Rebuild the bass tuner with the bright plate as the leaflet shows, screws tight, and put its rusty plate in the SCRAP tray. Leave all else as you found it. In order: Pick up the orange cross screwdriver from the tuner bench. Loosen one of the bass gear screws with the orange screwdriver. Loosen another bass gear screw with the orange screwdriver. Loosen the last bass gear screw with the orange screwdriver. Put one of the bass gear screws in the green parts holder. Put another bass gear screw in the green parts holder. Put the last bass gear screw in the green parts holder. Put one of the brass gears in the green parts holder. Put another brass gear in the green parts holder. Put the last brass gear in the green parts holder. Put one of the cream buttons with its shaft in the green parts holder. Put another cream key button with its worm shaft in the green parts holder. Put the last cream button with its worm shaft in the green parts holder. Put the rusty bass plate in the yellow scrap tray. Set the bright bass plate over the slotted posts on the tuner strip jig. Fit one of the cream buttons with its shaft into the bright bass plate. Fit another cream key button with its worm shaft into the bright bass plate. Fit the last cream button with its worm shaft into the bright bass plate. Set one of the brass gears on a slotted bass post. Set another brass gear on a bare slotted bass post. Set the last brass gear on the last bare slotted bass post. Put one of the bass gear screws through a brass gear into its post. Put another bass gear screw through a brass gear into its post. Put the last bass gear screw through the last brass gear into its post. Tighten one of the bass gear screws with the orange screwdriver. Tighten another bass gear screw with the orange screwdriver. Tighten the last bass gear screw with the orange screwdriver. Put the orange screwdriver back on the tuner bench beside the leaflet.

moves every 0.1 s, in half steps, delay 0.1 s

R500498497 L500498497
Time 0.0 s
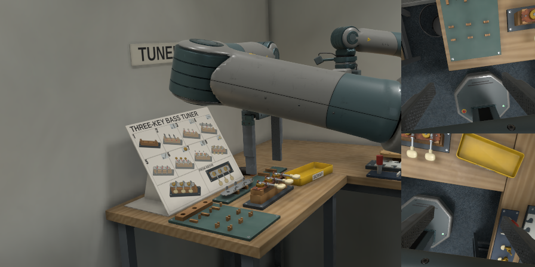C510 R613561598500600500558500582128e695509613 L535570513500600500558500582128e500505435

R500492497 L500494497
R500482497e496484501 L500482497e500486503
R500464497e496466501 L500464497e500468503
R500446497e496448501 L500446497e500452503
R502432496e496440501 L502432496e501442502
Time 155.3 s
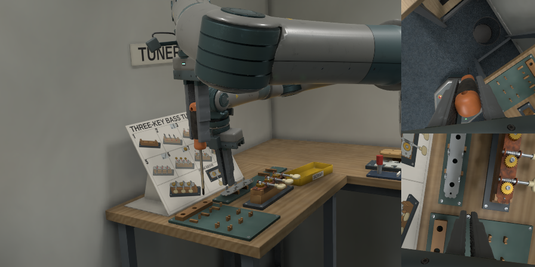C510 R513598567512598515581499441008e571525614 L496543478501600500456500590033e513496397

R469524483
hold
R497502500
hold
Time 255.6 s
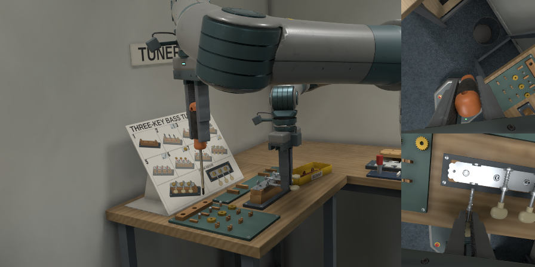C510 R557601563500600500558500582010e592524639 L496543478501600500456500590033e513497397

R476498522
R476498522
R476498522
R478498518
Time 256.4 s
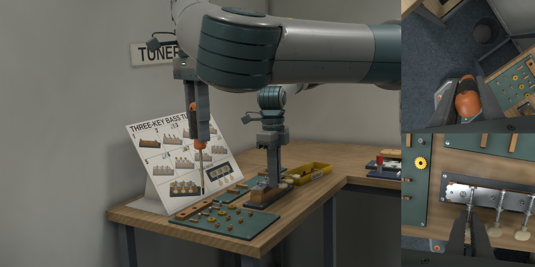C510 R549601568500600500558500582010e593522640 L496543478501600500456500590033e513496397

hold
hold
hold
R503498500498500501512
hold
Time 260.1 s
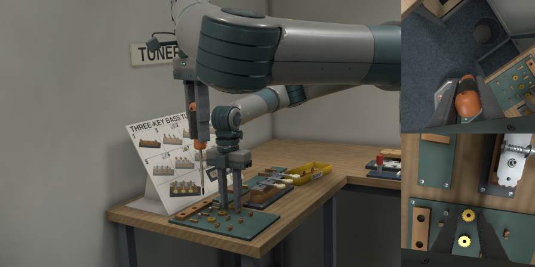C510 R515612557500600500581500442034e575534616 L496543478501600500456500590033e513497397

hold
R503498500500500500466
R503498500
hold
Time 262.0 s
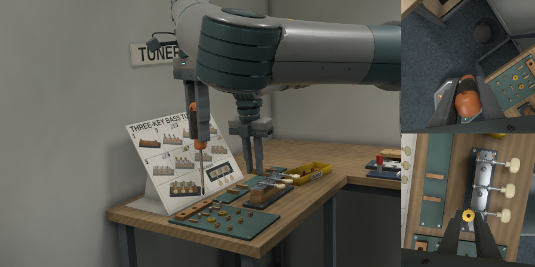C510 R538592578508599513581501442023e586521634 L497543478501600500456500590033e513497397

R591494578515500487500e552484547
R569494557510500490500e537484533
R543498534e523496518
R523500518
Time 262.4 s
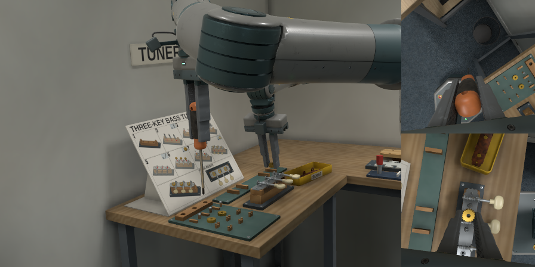C510 R552591590514597521581501442023e595518642 L497543478501600500456500590033e513496397

hold
R504498502
hold
hold
R503512500
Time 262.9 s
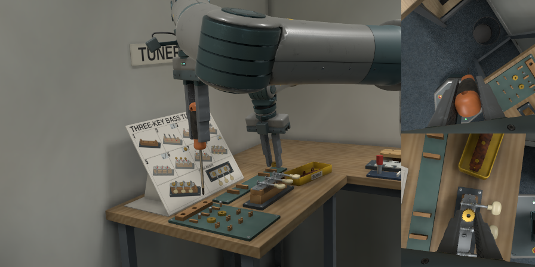C510 R554591592515597521581500442023e596517643 L496543478501600500456500590033e513497397

R503528500
R503540500
R503540500
R503530500
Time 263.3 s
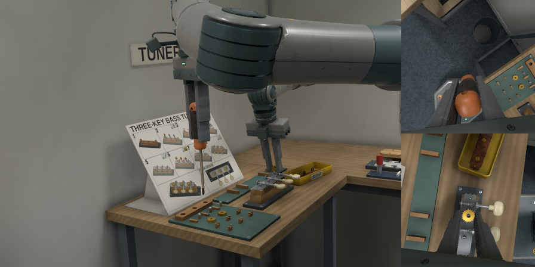C510 R554596592515597521581500442023e596519643 L496543478501600500456500590033e513497397

R504522502
R505512504
R506506505
R507502507
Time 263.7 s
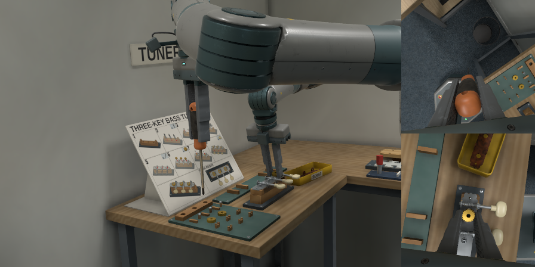C510 R554600592515597521581500442023e597522643 L496543478501600500456500590033e513497397

R507502507498500501500
R506500505489500508500
R504500502477500516500
R503500500467500523500
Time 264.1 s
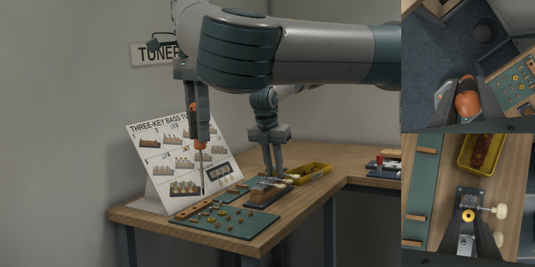C510 R554600593513597518581500442023e598522644 L496544478501600500456500590033e513497397

R502500499464502525500
R502500499475502520500
hold
R502498499
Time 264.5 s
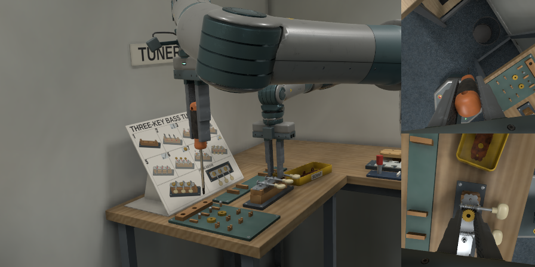C510 R554600593501600502581500441023e612524652 L497543478501600500456500590033e513497397

R502498499498500501500
hold
R503498500
hold
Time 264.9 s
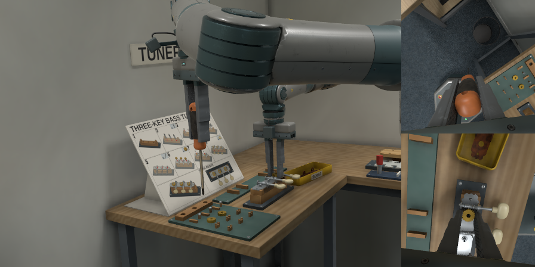C510 R554600592500600500581500441023e613525653 L496543478501600500456500590033e513497397

R503500500
R502502499
R502504499
R502504499
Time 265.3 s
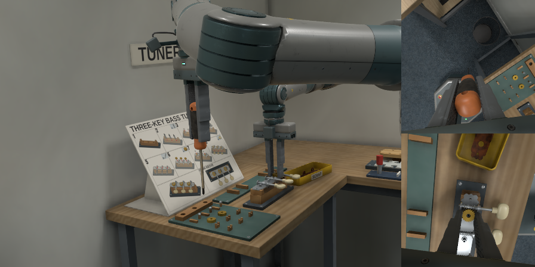C510 R554601592500600500581500441023e614525653 L497543478501600500456500590033e513497397

R502504499500500500512
hold
hold
R503498500
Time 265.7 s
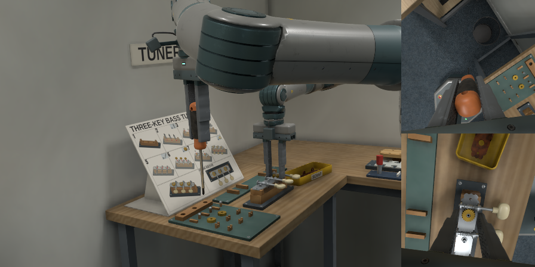C510 R554601592500600500581500441035e613525652 L497543478501600500456500590033e513497397

R503492500
R503482500
R494470492
R481460479
R456462455
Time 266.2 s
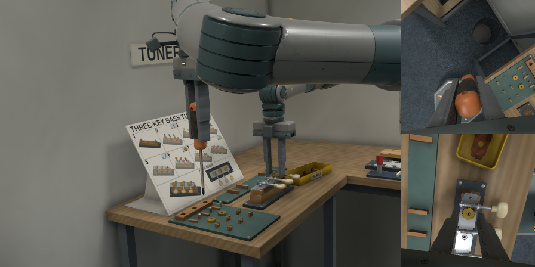C510 R554599592500600500581500441035e613524653 L497543478501600500456500590033e513497397

R429472430
R409486408e384494425
R395492395
R391496388
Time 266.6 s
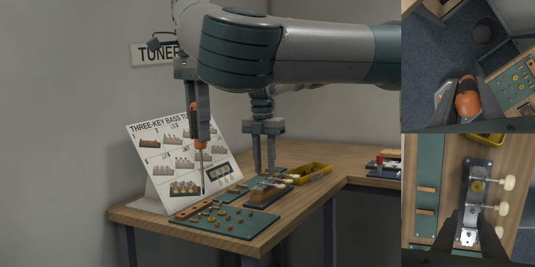C510 R542595581500600500581500441035e601523646 L496543478501600500456500590033e513497397

R391500388
R391510388
R393524392
R399540397
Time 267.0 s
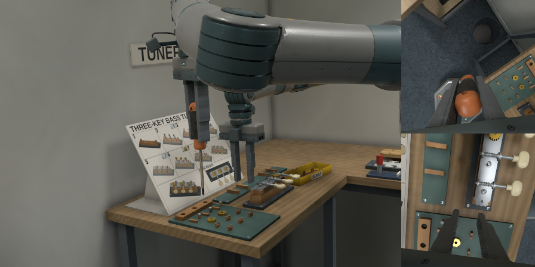C510 R524595563501600500581499441035e582523629 L496543478501600500456500590033e513497397

R406548407
R427552427
R452550453
R476540476
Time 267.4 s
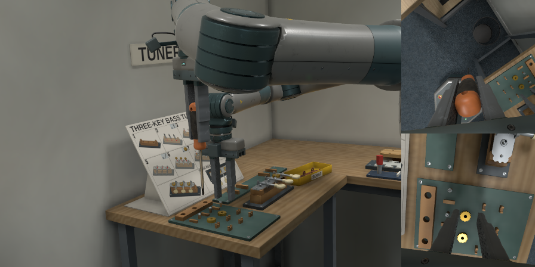C510 R509603548502600500581499441035e569527610 L496544478501600500456500590033e513497397

hold
R499510498
hold
hold
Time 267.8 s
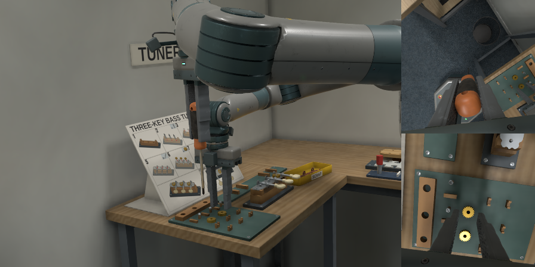C510 R507607546500600500581500441035e567530605 L497543478501600500456500590033e513496397

hold
R503510500
R503522500
R503528500
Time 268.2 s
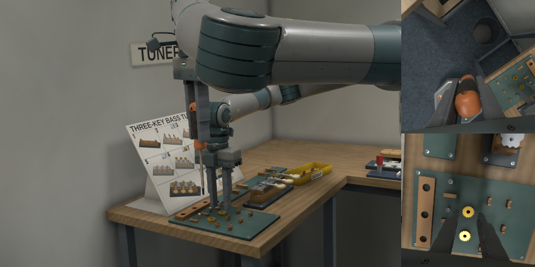C510 R507608546500600500581500441035e567530605 L496543478501600500456500590033e513497397

R503526500
R503518500
R503510500
hold
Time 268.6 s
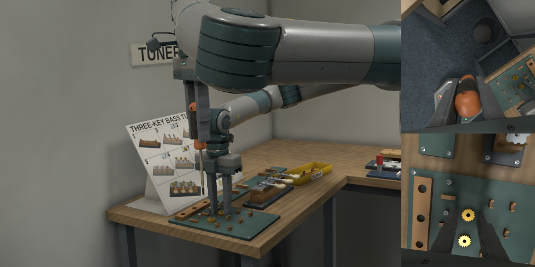C510 R507612546500600500581500441035e568533604 L496543478501600500456500590033e513497397

hold
R503498500500500500465
hold
hold
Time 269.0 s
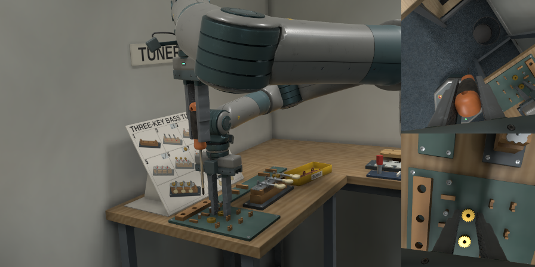C510 R507613546500600500581500441023e568533604 L496543478501600500456500590033e513497397

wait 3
R503490500
R504480502
R508458509
R519440516
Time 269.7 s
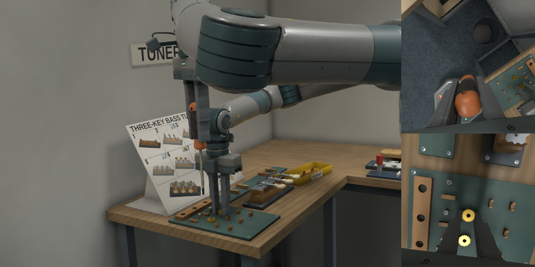C510 R507611546500600500581500441023e568533604 L496543478501600500456500590033e513497397

R543426538505500497500
R570422558510500493500
R593424581515500490500
R607434594517500486500
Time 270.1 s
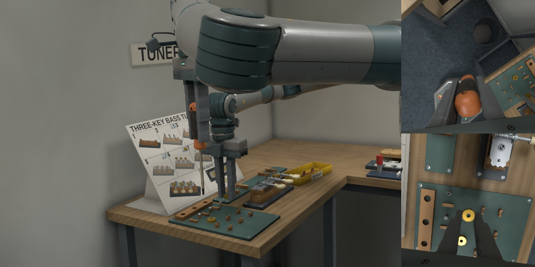C510 R514600552501600503581501441023e570527611 L496543478501600500456500590033e513497397

R615452603519500485500
R619468605520500483500
R614482601519500485500
R604488591517500486500
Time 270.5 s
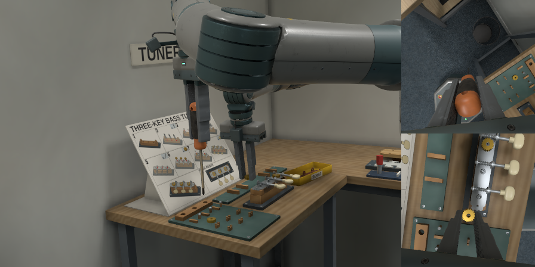C510 R531593568508599513581501442023e577520624 L496543478501600500456500590033e513497397

R585492573514500488500
R564496553510500490500
R539498531507500493500
R521498517
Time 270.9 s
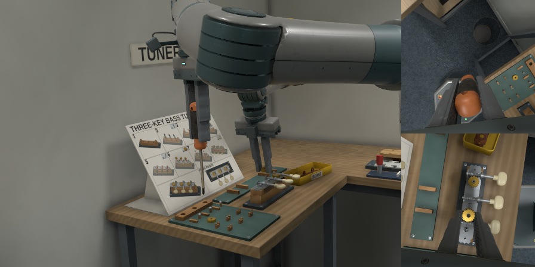C510 R544592579514597520581501442023e585518633 L497543478501600500456500590033e513497397

R509498506
hold
hold
R503514500
R503528500
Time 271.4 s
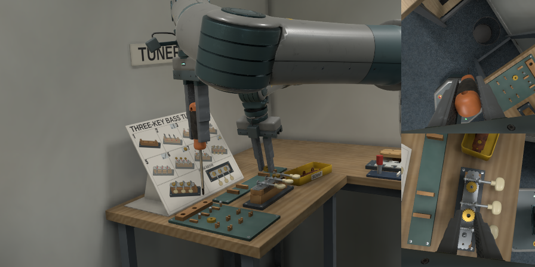C510 R546592580515596521581500442023e585517634 L496543478501600500456500590033e513497397

R503538500
R503538500
R503530500
R504522502
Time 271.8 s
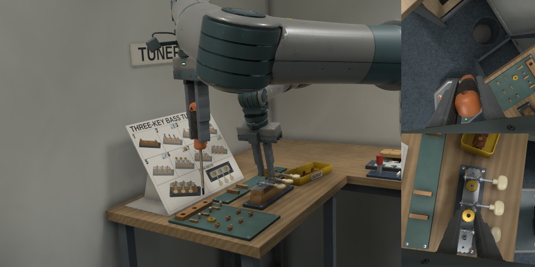C510 R546597580515596521581500442023e586520633 L496543478501600500456500590033e513497397

R505514504
R506508505
R507502507
R507502507497500502500
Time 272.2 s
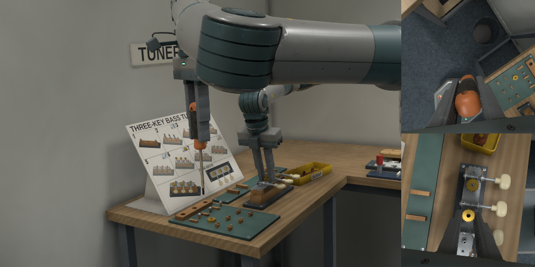C510 R546600581515596521581500442023e586522633 L496543478501600500456500590033e513497397

R507502507487500509500
R505500504475500517500
R503498500467500523500
R502498499467500526500
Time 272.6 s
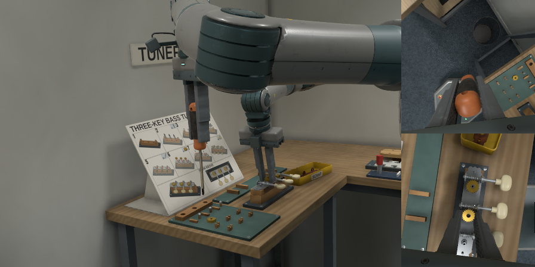C510 R546600581511598516581500442023e590523637 L496544478501600500456500590033e513497397

R502498499475500520500
hold
hold
hold
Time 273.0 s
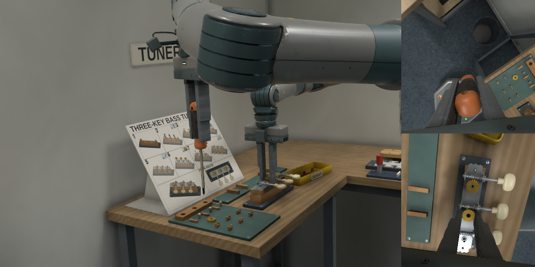C510 R546600581500600501581501442023e601525645 L497543478501600500456500590033e513497397

hold
hold
R503502500
R503504500
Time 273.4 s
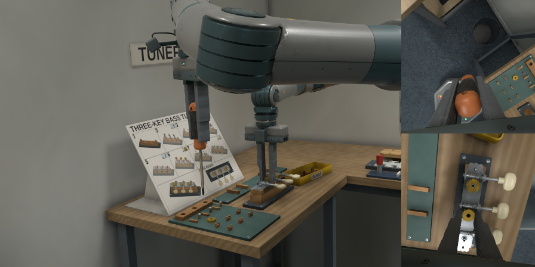C510 R546600581500600500581501442023e601526645 L496543478501600500456500590033e513497397

R502506499
R502504499500500500512
hold
R503498500
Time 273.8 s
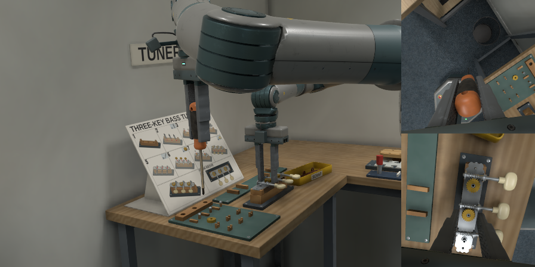C510 R546601581500600500581500442035e601526645 L496543478501600500456500590033e513497397

R503488500
R502476499
R489464488
R472460471
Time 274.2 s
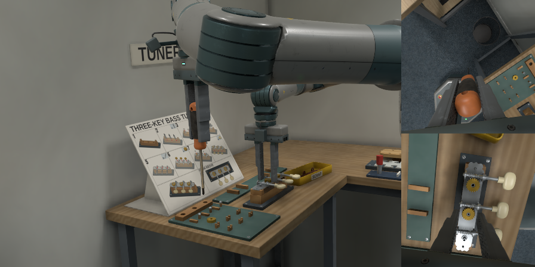C510 R546599581500600500581500442035e601525645 L496543478501600500456500590033e513497397

R443466442
R420478420e407488426
R401490400
R394498393
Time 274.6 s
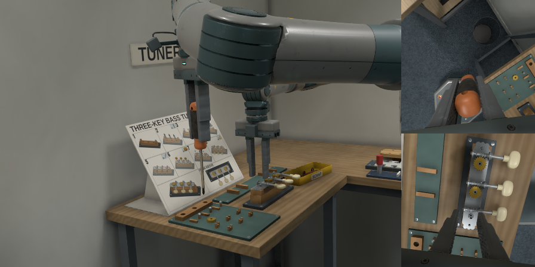C510 R537595572500600500581500442035e592523639 L497543478501600500456500590033e513497397

R392510390
R393518392
R393530392
R395536395
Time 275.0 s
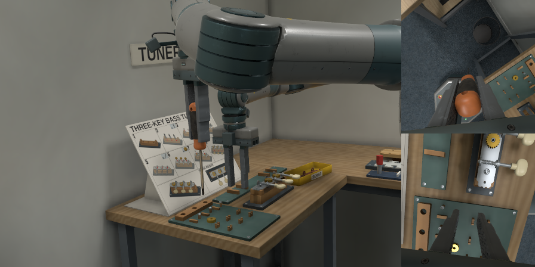C510 R519596554501600500581499442035e575524621 L496543478501600500456500590033e513496397

R401538400
R412536412
R435538435
R461538461
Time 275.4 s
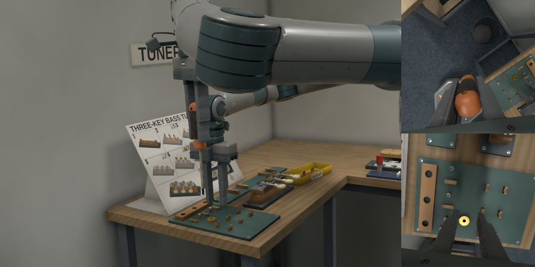C510 R503603538501600500581499442035e564527600 L496544478501600500456500590033e513496397

R484528484
hold
R500504500
hold
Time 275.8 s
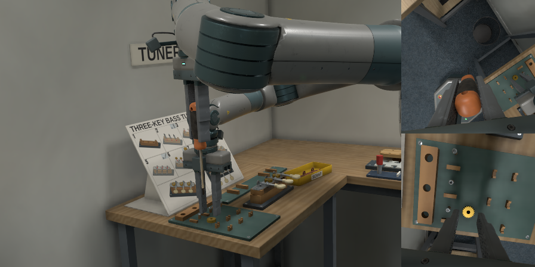C510 R499607535500600500581500442035e562529592 L497543478501600500456500590033e513496397

hold
hold
R503510500
R503522500
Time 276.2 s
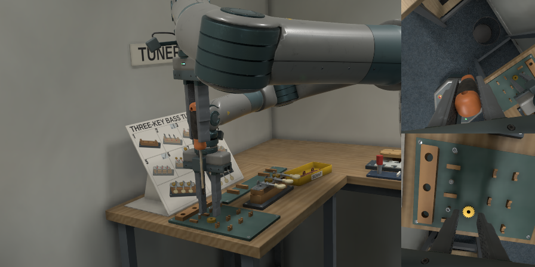C510 R499607535500600500581500442035e562529592 L496543478501600500456500590033e513496397

R503528500
R503524500
R504516499
R503510500
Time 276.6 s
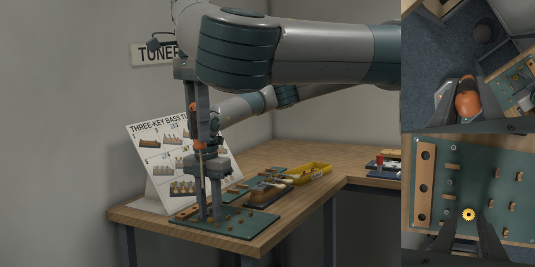C510 R499612535500600500581500442035e562531591 L496543478501600500456500590033e513496397

R503504500
hold
hold
R503498500500500500465
hold
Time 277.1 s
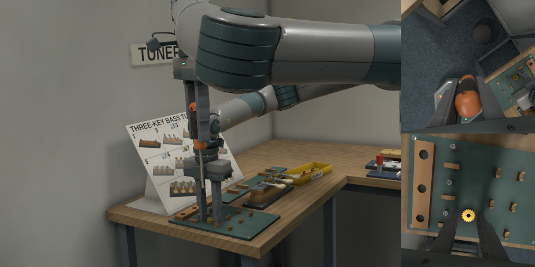C510 R499613534500600500581500442035e562532591 L496543478501600500456500590033e513496397

hold
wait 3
R503490500
R504480502
R510458508
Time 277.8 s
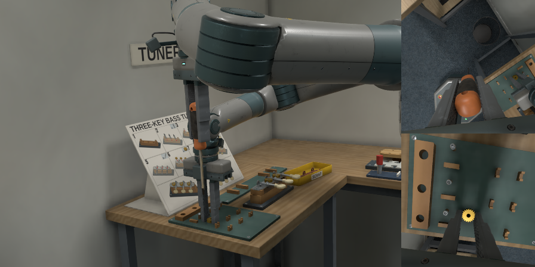C510 R499613534500600500581500442023e562532591 L496543478501600500456500590033e513496397

R521442517
R546434538505500497500
R573436563510500490500
R595442585515500487500
